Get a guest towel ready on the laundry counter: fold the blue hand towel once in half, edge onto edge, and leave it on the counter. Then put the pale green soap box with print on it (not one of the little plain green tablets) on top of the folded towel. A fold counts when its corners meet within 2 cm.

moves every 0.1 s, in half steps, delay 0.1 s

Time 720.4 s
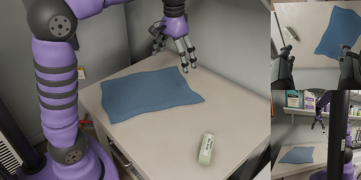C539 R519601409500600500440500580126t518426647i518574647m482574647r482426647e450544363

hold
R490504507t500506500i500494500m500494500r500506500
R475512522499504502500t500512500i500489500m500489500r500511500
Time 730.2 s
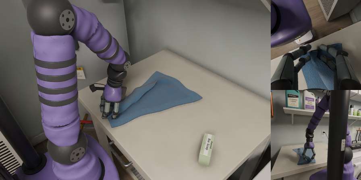C539 R452665414467594491474500597029t518477647i518522647m482523647r482475646e447544369

R500480500t500498500m500502500r500499500
R502464501
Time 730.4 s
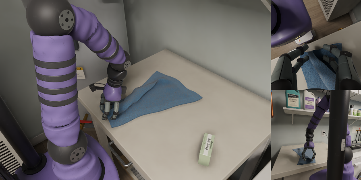C539 R452663414467594491474500597040t518472647i518528646m482529646r482471647e446544368

R510446512
R519436524501498498500
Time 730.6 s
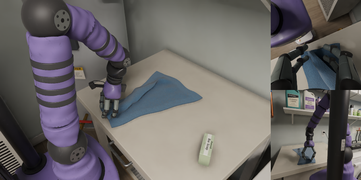C539 R453658414467594491474500597041t518471647i518528646m482529646r482471647e443543365

R536448546506490490500
R552464566512482482500
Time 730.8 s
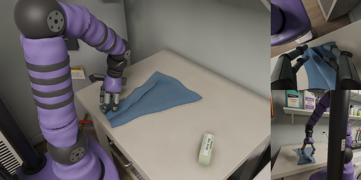C539 R455653416468594492474500596041t518471647i518528646m482529646r482471646e442543364

R562482578513478480500
R562494580515478479500
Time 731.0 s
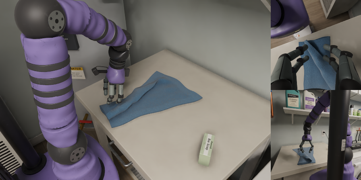C539 R460649424474596494467498594041t518471647i518529646m482529646r482471646e443543366

R563500582515478479500
R563500582514478477500
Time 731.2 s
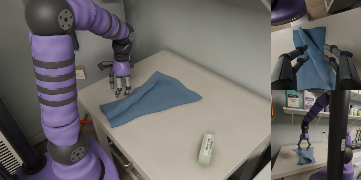C539 R468648433482598497459495591041t518471647i518529646m482529646r482471646e447544370

R564500580514478477500
R564500580516478477500
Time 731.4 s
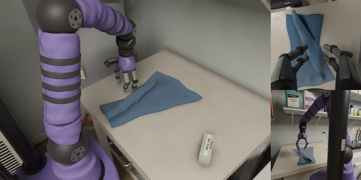C539 R475648442490600501451494587041t518471647i518529646m482529646r482471646e450546375

R562500580517478479500
R562500580515478479500
